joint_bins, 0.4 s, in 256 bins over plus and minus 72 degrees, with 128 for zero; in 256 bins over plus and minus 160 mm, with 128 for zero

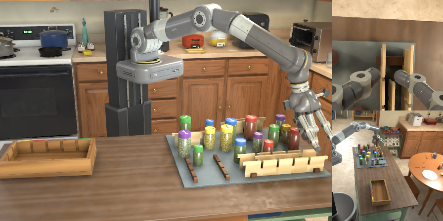R joints -2 65 1 47 -10 64 16, 867 75 119, 23 14 -96, 81 -57 11, 19, tips 0 -23 176, 30 122 159, 0 20 178, -30 122 159. Torso joints 886. Base. Camera 1414 -1100 660, -69 63 -35, 67 74 0

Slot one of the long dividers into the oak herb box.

128 134 129 129 130 120 130 34 128 128 128 128 128 128 128 128 128 128 128 128 128 128 128 128
